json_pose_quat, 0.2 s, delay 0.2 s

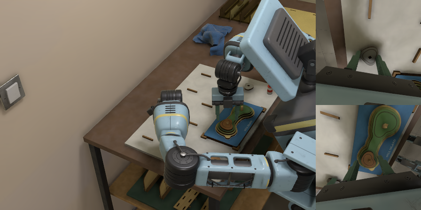R 424 14 895, -1 0 -100, -88 -48 1, 56. L 544 198 852, 0 1 -100, -13 -99 -1, 46. Base. Camera -135 1171 2027, 46 -61 -64, -83 -55 -8
{"right": {"position": [0.424, 0.014, 0.895], "rotation": [0.002, 0.861, -0.509, -0.004], "gripper": 0.056}, "left": {"position": [0.544, 0.198, 0.852], "rotation": [0.004, -0.998, 0.067, -0.002], "gripper": 0.046}, "base": [0.000, 0.000, 0.000]}

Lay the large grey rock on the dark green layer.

{"right": {"position": [0.432, -0.051, 0.906], "rotation": [0.002, 0.630, -0.777, -0.003]}, "left": {"position": [0.540, 0.188, 0.880], "rotation": [0.004, -0.996, 0.093, -0.002], "gripper": 0.036}}
